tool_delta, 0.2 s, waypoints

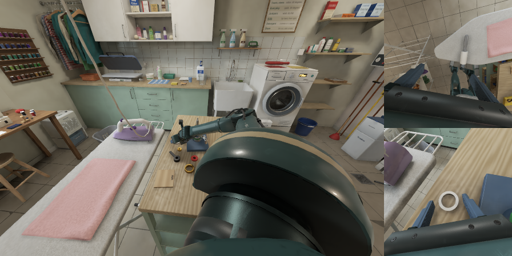R -100 536 675, -37 71 60, 85 -1 53, 67. L -515 137 -149, 0 100 0, 53 0 85, 110. Base. Head -58 33. Camera 565, 0 55 84, 100 0 0

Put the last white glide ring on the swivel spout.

R500500514500500500500 L500500501 B500500500 E502500
